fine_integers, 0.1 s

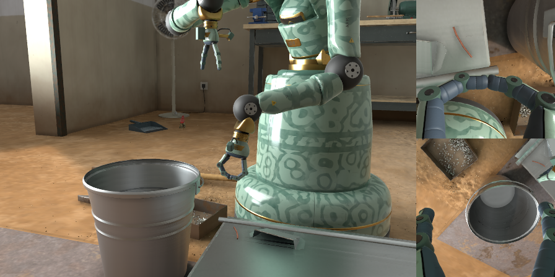R 347 -33 518, 0 0 -100, 0 100 0, 83, tips 0 -50 96, 0 49 97. L 387 147 256, 27 3 -96, 56 -82 13, 0, tips 0 5 84, 0 -2 84. Camera 801 843 520, -45 -87 -20, -89 45 0
34699,-3299,51805,9,-31407,-7,8320,0,-4952,9644,0,4900,9687,38736,14660,25623,29113,9341,4189,0,0,549,8379,0,-239,8362

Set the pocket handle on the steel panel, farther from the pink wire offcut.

34680,-3254,51828,6,-31410,19,8320,0,-4950,9645,0,4898,9687,38687,14706,25635,29103,9335,4196,19,0,298,8178,0,261,8062
